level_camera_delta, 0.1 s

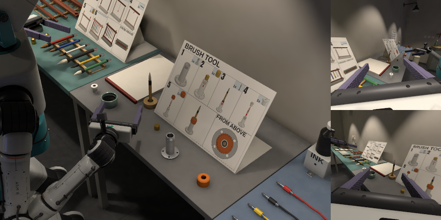R -148 931 1153, 15 14 98, 99 3 -15, 118. L -430 875 1555, 92 10 -39, -36 -22 -91, 128. Camera 1075, 0 63 77, 100 0 0

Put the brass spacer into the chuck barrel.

R531523512476493501460 L541510485507506506460
